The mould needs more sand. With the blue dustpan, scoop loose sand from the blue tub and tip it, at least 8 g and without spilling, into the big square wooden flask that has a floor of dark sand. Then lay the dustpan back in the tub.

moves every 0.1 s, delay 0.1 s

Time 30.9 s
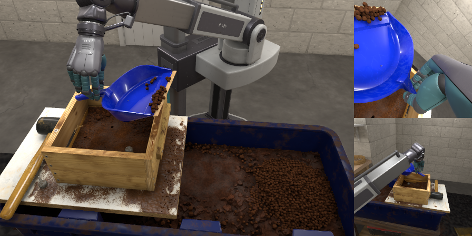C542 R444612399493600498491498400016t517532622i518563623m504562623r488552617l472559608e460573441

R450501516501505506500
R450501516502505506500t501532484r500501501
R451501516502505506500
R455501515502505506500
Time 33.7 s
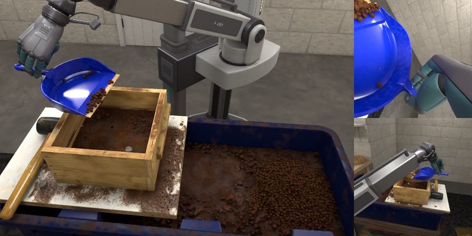C542 R411603410448584513479502402016t513531622i517562622m504562623r488553618l472559608e459570443

R511489494507500517500
R511489494507500516500
R512490494506500516500
R514491493506500516500
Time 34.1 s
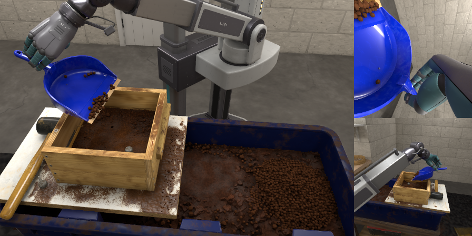C542 R415597409428566521478506403016t513531622i517562622m504562623r488553618l472559608e473572439

R515492492505500515500t503532485i503477493
R516493492505500514500
R517495492505500514500i500479493
R518495491505500514500i494490497m500488495r500501500
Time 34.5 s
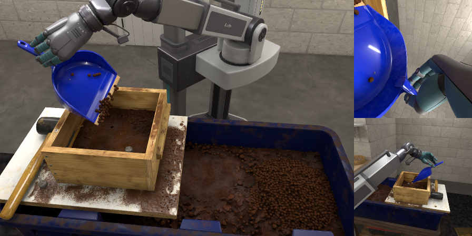C542 R422592406415546525476508403016t510530622i527557622m505565624r488553618l472559608e485576435

R517495491506500514500t510534484i494493498m500486495
R517496491506500514500i497487496
R518496490505500514500t510532485i498483495r499500500
R518495490505500514500
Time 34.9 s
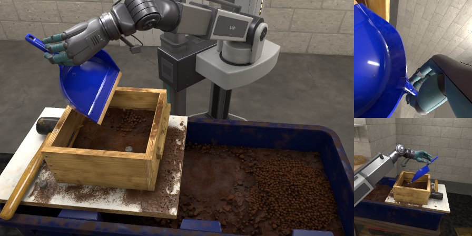C542 R430589403407524527474509404016t512532622i522562623m504565624r488553618l472559608e496582432

R518495491505500514500
R517496492505500513500
R514497493504500511500
R509498494503500508500
